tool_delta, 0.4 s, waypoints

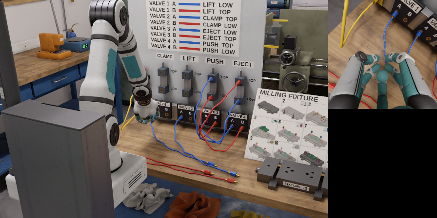R -91 682 1553, 6 83 55, 73 34 -59, 24, tips 0 -25 147, 23 -8 147, 8 12 147, 12 -17 93, -13 -4 147. Base. Camera 799, -1 38 93, 100 3 0

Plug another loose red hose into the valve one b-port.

R419476484528475466500t500500500i500500500m500501500r500500501l500500500 B500500500
